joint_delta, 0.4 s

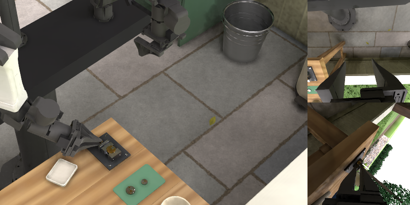R joints 24 32 147 -65 79 57, 423 -68 20, 75 52 -41, 3 59 81, 9. L joints 10 9 106 63 91 12, 326 245 122, 2 1 -100, -3 100 1, 75. Camera 1106 -651 1195, -43 51 -75, 73 68 5

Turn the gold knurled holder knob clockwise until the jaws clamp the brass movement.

R484553510397465547515
